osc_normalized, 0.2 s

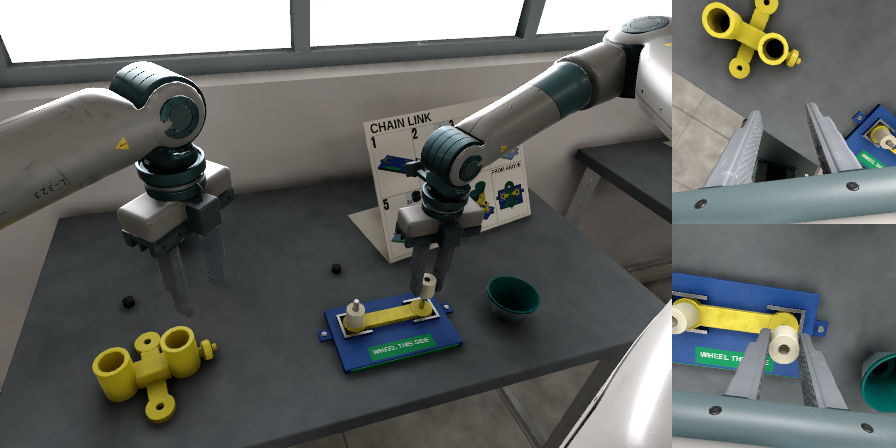R 456 -221 82, -1 -1 -100, -33 -94 1, 31. L 542 143 208, 0 0 -100, 43 -90 0, 51. Camera 116 246 638, 63 -48 -61, -59 -81 3

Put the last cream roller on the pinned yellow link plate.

[-0.001, -0.003, -0.104, 0.000, 0.000, 0.000, 0.67, 0.000, 0.000, 0.000, 0.000, 0.000, 0.000, 0.21]
